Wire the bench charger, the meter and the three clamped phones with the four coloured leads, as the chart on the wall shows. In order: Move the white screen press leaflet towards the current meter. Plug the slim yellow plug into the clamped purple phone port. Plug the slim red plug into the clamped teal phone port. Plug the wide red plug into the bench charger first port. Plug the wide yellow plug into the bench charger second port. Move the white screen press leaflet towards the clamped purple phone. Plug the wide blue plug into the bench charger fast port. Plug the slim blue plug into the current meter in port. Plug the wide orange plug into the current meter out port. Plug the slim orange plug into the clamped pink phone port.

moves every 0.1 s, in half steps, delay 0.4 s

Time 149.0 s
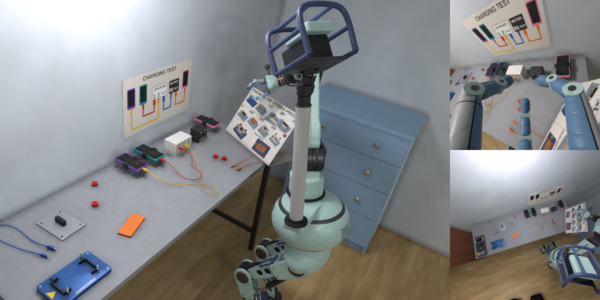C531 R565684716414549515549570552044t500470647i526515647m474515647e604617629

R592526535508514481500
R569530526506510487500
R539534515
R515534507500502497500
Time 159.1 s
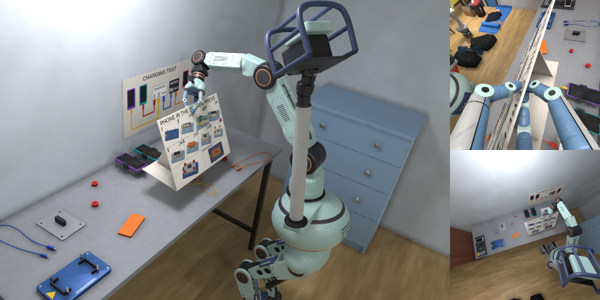C531 R482682626490566426429548552000t500486644i505499645m495500645e559632623

R474508475497498498500
R486504486
R495502493498500499500
R500498497
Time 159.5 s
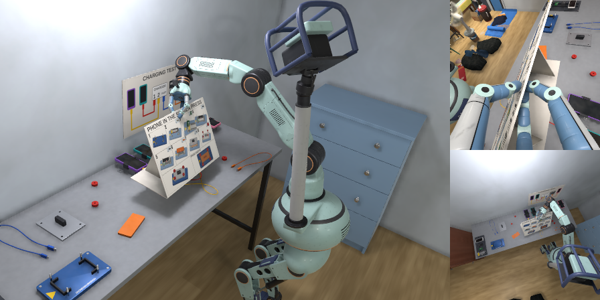C531 R471685617496564423430553548000t500486644i505499645m495500645e549640622

hold
R500498500498500499500
hold
hold
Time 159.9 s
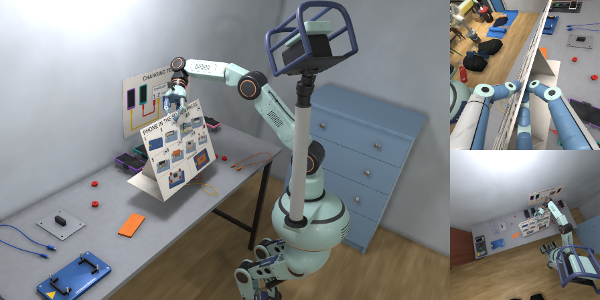C531 R469686614497563423430554547000t500486644i505499645m495500645e547642622

R502504501500502497500
R500510503
R500522503498504496500
R499532502498506493500
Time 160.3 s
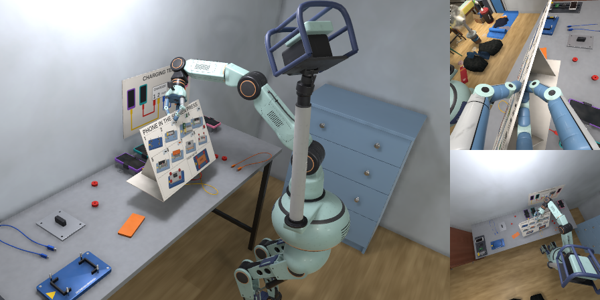C531 R469686614497563422430554547000t500486644i505499645m495500645e547642622

R498538503499504492500
R496538505501504493500
R496536505499504494500
R496530505
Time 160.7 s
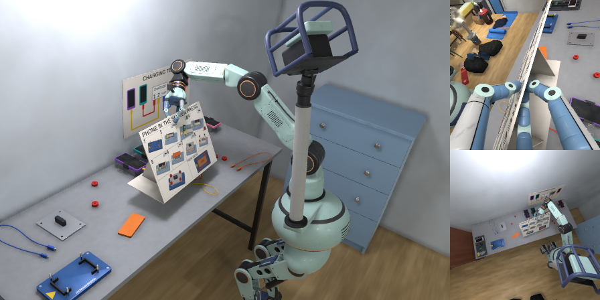C531 R469689615496562422433556548000t500486644i505499645m496501645e547643622

R496528505500500497500
R493528505500500497500
R492528507
R493526505498500499500
